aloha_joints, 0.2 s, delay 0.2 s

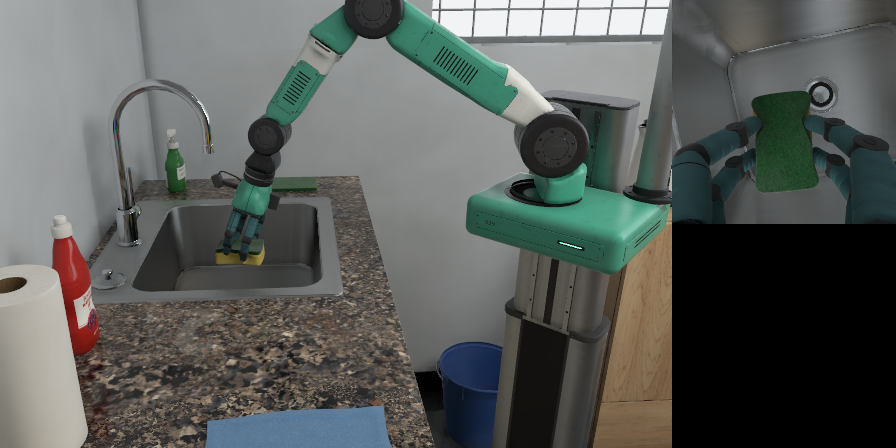R joints 56 49 97 2 16 88, 392 -490 945, 17 -24 -95, -83 -56 -1, 41, tips 18 -29 147, 18 28 147, -18 32 147, -18 -32 147. Torso joints 901. Camera 1153 463 1489, -69 -62 -38, -67 74 0
[0.979, 0.863, 1.692, 0.028, 0.285, 1.537, 0.32, 0.018, -0.029, 0.147, 0.018, 0.028, 0.147, -0.018, 0.032, 0.147, -0.018, -0.032, 0.147, 0.901]

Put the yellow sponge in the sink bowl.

[0.986, 1.074, 1.643, -0.005, 0.123, 1.575, 0.18, 0.018, -0.022, 0.146, 0.018, 0.019, 0.145, -0.018, 0.022, 0.145, -0.018, -0.022, 0.145, 0.901]
